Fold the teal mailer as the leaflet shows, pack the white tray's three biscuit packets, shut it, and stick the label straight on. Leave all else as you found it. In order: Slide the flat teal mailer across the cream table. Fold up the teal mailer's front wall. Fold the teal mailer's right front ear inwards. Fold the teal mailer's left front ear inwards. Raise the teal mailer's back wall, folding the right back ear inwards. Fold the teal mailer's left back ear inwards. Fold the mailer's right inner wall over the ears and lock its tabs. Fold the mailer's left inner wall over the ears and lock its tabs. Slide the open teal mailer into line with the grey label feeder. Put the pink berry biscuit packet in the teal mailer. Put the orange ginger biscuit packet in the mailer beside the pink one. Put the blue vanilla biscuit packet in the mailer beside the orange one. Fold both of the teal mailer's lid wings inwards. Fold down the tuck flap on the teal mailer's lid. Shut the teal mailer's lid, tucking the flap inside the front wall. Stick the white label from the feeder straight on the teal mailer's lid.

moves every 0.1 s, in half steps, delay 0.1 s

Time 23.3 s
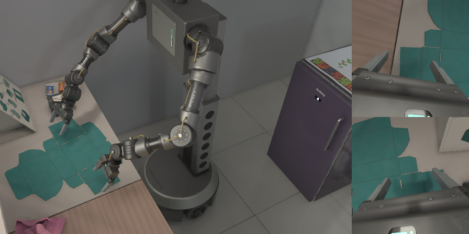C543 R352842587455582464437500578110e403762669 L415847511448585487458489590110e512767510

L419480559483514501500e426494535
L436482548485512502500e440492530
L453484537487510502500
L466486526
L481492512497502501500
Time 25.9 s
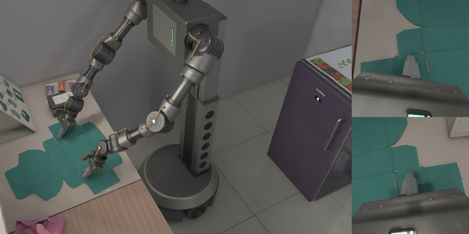C543 R352860586455581464437500578000e412767656 L399860522444581481468500595000e492770529

R569510536e499528595 L550510525e551516472
R572510540e503522581 L555510528
R571510537e506516569 L555510525
R569510536 L551510523
R567510535 L551510523
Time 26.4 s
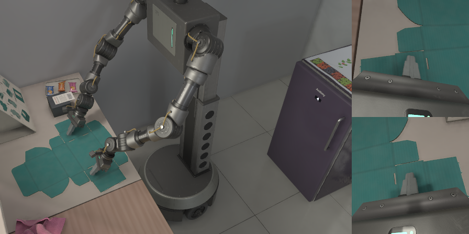C543 R367860594453580463438500578000e413772676 L409860527443580481468500595000e504773523

R568510538 L553510524
R568510538 L554510527
R570510539 L552510526
R569510536e512506542 L550510525
R569512536 L550510525
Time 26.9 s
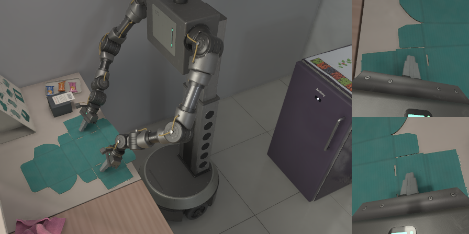C543 R380860601454580463438500578000e416774687 L419860532443580480468500595000e513775520

R569512536 L550510525
R571512537 L552510526500502496500e531502491
R571512537 L554510527e528502491
R569512536 L549510527
R547512523 L535510519
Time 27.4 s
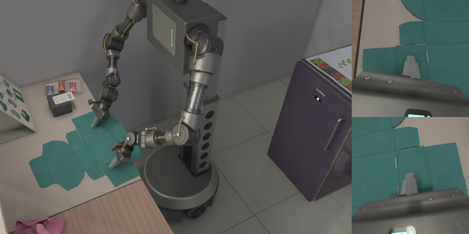C543 R396860609453580463438500578000e420776696 L430860538443580480468501595000e521776518

hold
hold
hold
R517510507501500498500 L507510504501500498500
R525510513500500500500 L509510505500500500500
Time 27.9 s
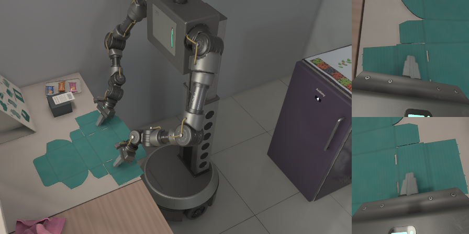C543 R401860612453580463438500578000e421776699 L434860540443580481468501595000e524776518

R535510516500500500500 L510510506
R536510517e507502509 L510510506
R536510517 L509510508
R534510518 L509510508
R534510518 L511510509
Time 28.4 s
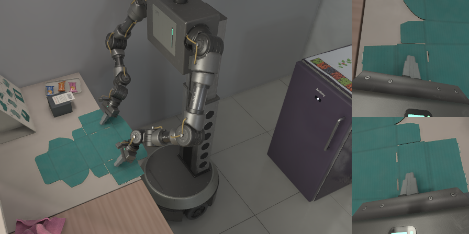C543 R406860615452579462438500579000e423777700 L435860541442579480468501595000e524777518

R534510518 L511510509
R525510513
hold
hold
hold
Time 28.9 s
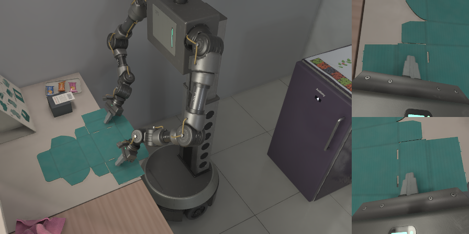C543 R411860617452579462438500579000e424777702 L436860542442579480468501595000e525777518

R523484500501496498500 L488492521502506489500
R543462495501492498500 L469478540504510481500
R572462489497488501500e505504496 L446476563506516474500
R598482488496484502500e523518481 L436488573507518469500
R617498488495480504500e542530472 L433498581507520465500
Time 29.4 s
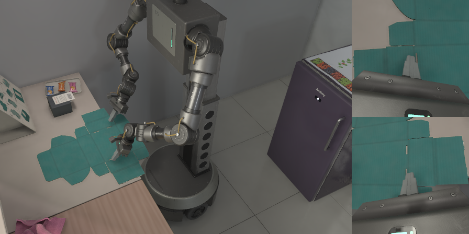C543 R424854615455579458432501574000e426779701 L428857552454588487477502597000e515778524

R620500485495480504500e554534472 L433500581507518465500
R618502486497480505500e561534471 L440502578509518466500
R618502486495482504500e566534472 L446506572507518469500
R604508485495482504500 L467512548505512480500
R589516483495484504500 L484518523
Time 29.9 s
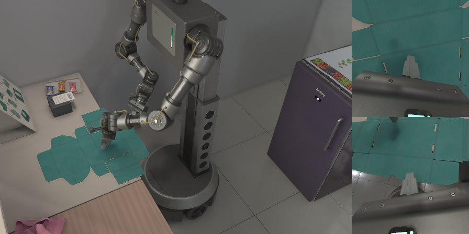C543 R450854612459576449422501563000e437785696 L414858569476597497491501600000e493776541

R549532485498490503500 L498526503
R512544484 L501526498
R482554483 L501518498
R472558484e492500482
R477540488 L501516498
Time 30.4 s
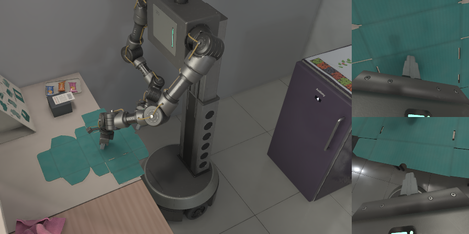C543 R456865608461574445419500558000e445789690 L413861570477597498492500600000e487774546

R487516495
hold
hold
hold
R498502499
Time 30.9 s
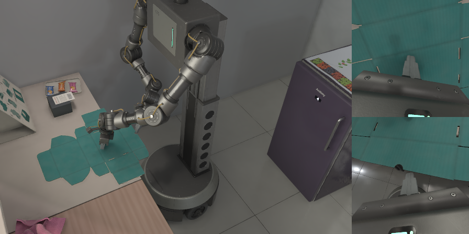C543 R455867607461574445418500558000e444789689 L413861570477597498492500600000e487774546

R497498498
R489484491
R478466487
R472452484
R467444481
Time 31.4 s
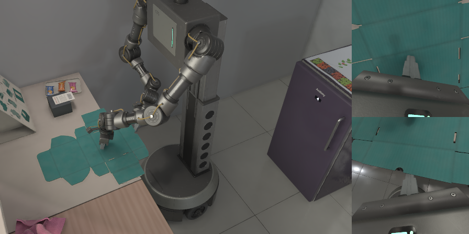C543 R453862606462575446418500558000e441787690 L413861570477597498492500600000e487774546

R462444478e460484497
R460446474e458484492
R456452472
R455458471
R448468469
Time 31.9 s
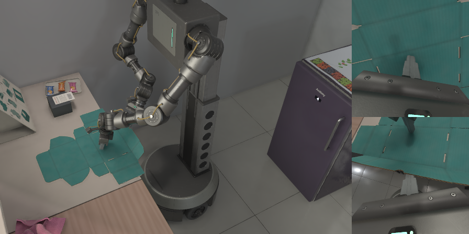C543 R445850602461575446418500558000e432784690 L413861570477597497492501600000e487774546

R443476466
R442490465
R442500465e467482490
R443512466
R447518471
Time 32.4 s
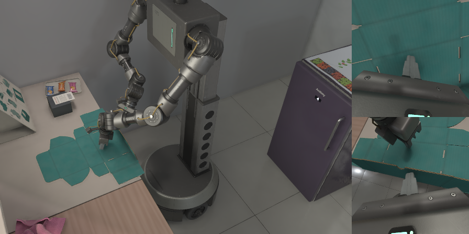C543 R432848594462574445418500558000e425780688 L413861570477597498492501600000e487774546

R465516481500500500500
hold
hold
hold
R522484518
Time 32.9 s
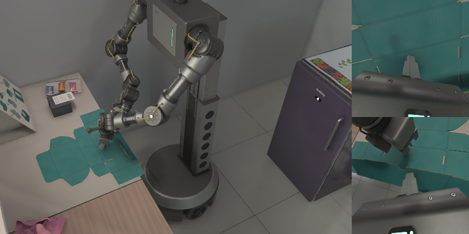C543 R428850592462575445418500557000e424780687 L413861570477597498492500600000e487774546

R548468537500498500500e503500518
R549468543507486497500
R528476535512474495510
R508480530515466495509
R503482530515464495500
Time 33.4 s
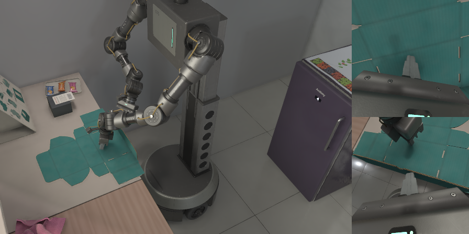C543 R437843600471579445411499545005e419776695 L413861570477597498492500600000e487774546

R499480532516464496500
R500480535517464494505e446450521
R499482537517464494500
R498488538517464494500
R497494540515462498500
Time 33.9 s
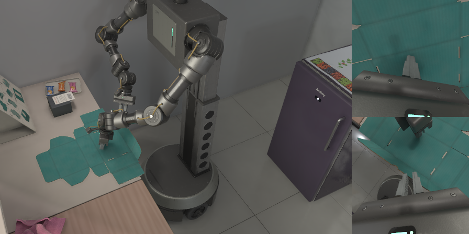C543 R437839609490586450401498516013e408765700 L413861570477597498492500600000e487774546

R496498542512462503506
R495502544509464508500
R493508543508464510500
R492510544507462511500
R492512544507462511506
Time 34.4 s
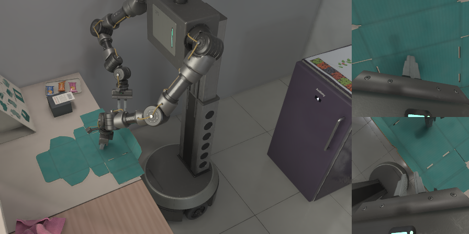C543 R436839618499589455401493488019e403759703 L413861570477597498492500600000e487774546

R492512544506464513500
R492514542506464513500e489480514
R490518541506464513500
R489526538508466510505
R485550540509478496500
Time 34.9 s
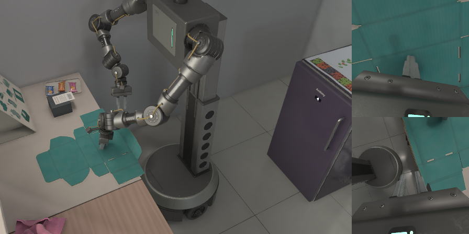C543 R434842629502592460411484457030e401754708 L413861570477597498492501600000e487774546

R477572540512490484519
R465562516509498485500
R454536484504500493523
R453512458
R461510452503500499511
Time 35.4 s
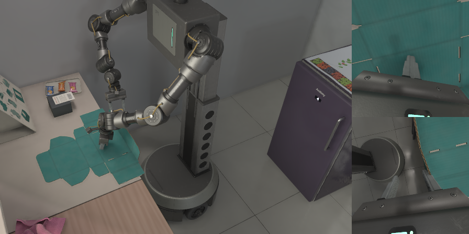C543 R427853632511593465414491450067e400754706 L413861570476597497492501600000e487774546

R477512440e488508435
R494514431504500498495
R508504428
R518500434502500501480
R524498440
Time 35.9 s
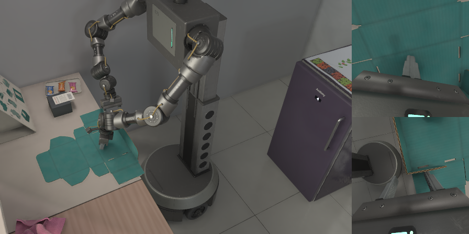C543 R425855616511594467413493450055e398757690 L413861570477597498492500600000e487774546

R526500444500500500473
R523500453
R519500465
R508500482
R504500493
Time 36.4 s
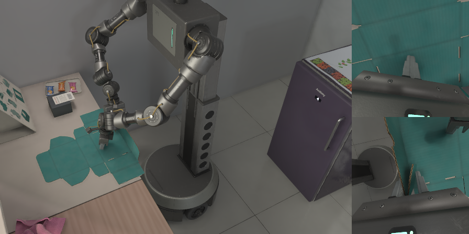C543 R430854606511594467413492450028e400759682 L413861570477597498492500600000e487774546

hold
R500502500501500498490
R500502500501500498490
R500502500500500500490
R498500499500500500494
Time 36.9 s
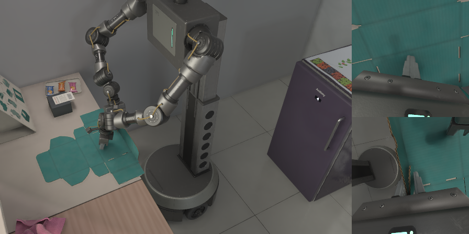C543 R430854606511594467413493451018e400760681 L413861570477597498492500600000e487774546

hold
hold
R499500502500500500494
R499500502500500500494
R505500503501498498495
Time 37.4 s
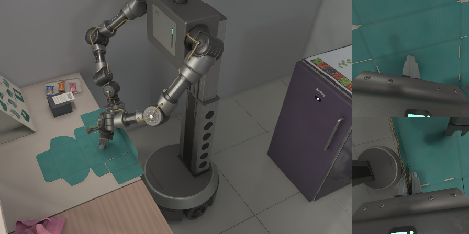C543 R430854606510594466413492451009e401760681 L413861570477597498492500600000e487774546

R505500503501498498495
hold
hold
R502500504502498497500
hold
hold
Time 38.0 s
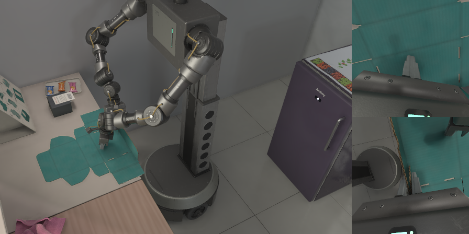C543 R430854606510594466413491451009e401760681 L413861570477597498492500600000e487774546

L513478498500502500510
L523442493500506500507e529506463
L544424480501516505500
L570436467501528510508
L590450462502534513500
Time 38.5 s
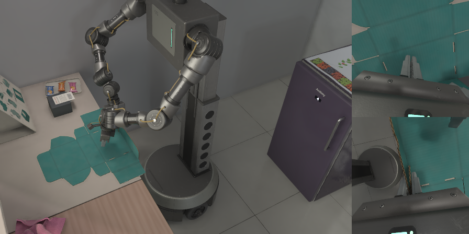C543 R430854606511594467413493450009e400760681 L417852569476597499497500600004e493776540

L595452461502536513500
L597454462502536513500
L595456466502538513505e599482415
L587466475500538512500
L578478486498538508500
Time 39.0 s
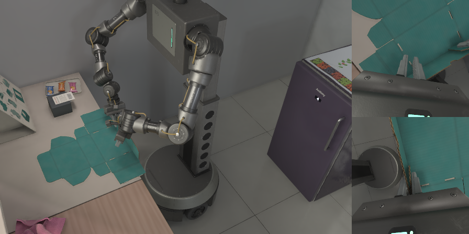C543 R430854606511594467413493450009e400760681 L439840560467594509526500597015e517776520

L565490497494538506500
L556498503492538505505
L551504507492538505500
L553504506492538505500
L551504507492538505500
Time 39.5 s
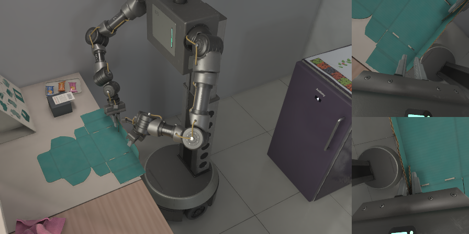C543 R430854606511594467413493450009e400760681 L455838559465593516555507583020e531772511

L553504508492538505506
L551504507491538504500
L550508506491538504500
L541518506495534501500
L534534502498528499504
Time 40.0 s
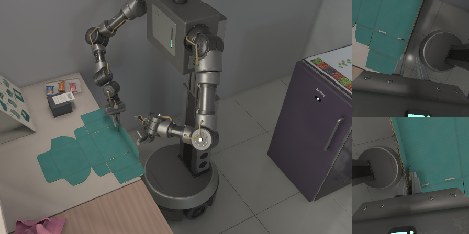C543 R430854606511594467413493450009e401760681 L468839560468593520579515560026e540770507

L516562496503518490500
L499582490506506485523
R500502500 L479568488507500488500
L466538487503500495524
L452512490
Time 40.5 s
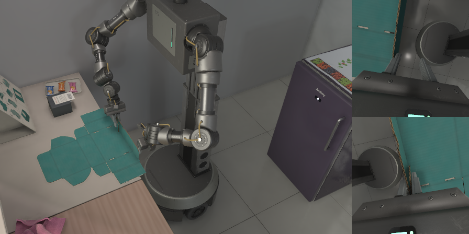C543 R430855606511594467413493451009e401760681 L470854559477594527587507549059e537772510

L444506500498500499508
L443504517
L444500532500498500492
L451498543
L457498549500500500477
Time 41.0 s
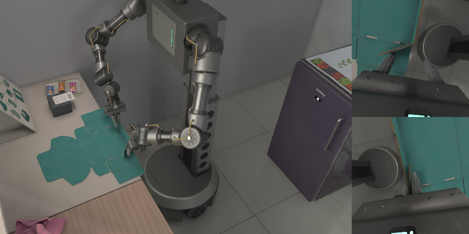C543 R430854606511594467413493451009e401760682 L457855562477594526587507550075e525775515

L463498550
L467500548500500500472
L477500540
L484500530
L493500517
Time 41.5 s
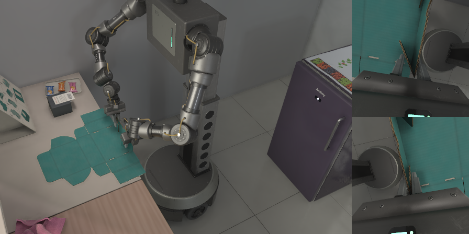C543 R430854606511594467413493451009e401760682 L449855572478594526587507550027e518777521

hold
hold
L500500500500500500487
L502500501
hold
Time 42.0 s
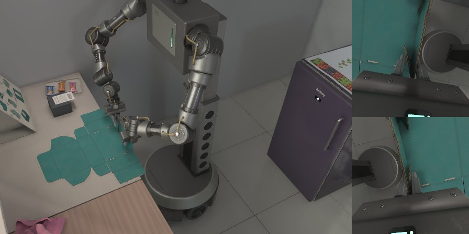C543 R430854606511594467413493451009e401760682 L448855574478594526587507550016e517778523

L500500500500500500497
hold
hold
L500498500500500500494
L500498500500500500494
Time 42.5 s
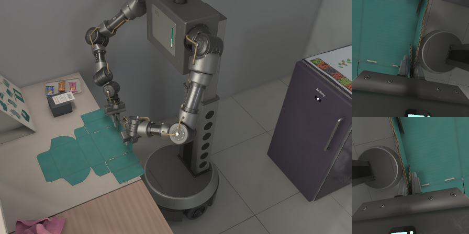C543 R430854606511594467413493451009e401760682 L448855574477594526586507550009e517778523

hold
L502500501
hold
hold
R510500487500500500500 L507498488500506500500
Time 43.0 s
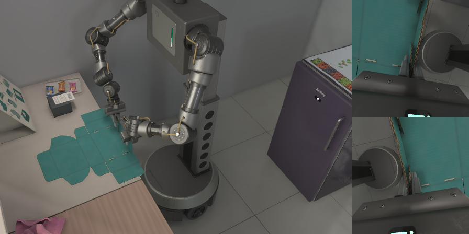C543 R430854606511594467413493451009e401760682 L449855575477594526586507550008e517778523

R516500477500502500500e504504474 L513498475500508500500
R515500479 L511498478
hold
hold
hold
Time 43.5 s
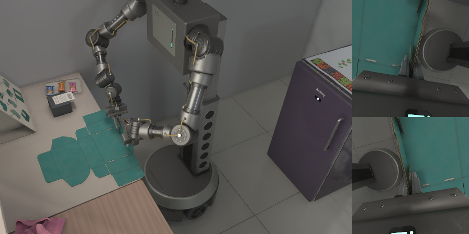C543 R433854603510594466412493453009e401761678 L450855571478594526587507549008e519777520

R500502500500498500510 L499500502
R500502500500498500507
hold
hold
R500496500500498500515
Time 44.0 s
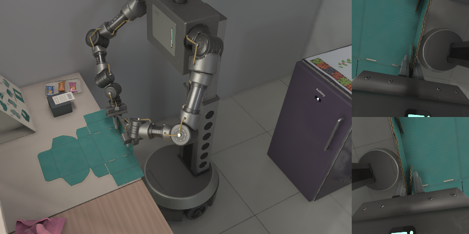C543 R432855603510594466412493453016e401761678 L450855571478594526587507548008e519777520

R492480505
R482458510500500500519
R472430516
R465414516501502498503
R461428512499510495500
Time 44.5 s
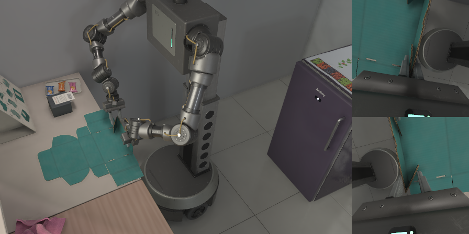C543 R429845605511594466412493453039e398756681 L450854571478594526588507548008e519777520

R458454508497522489500 L504502500
R456476504496532484500e488480532
R460488504497536482500
R459492503495536481500
R459492503495536481500
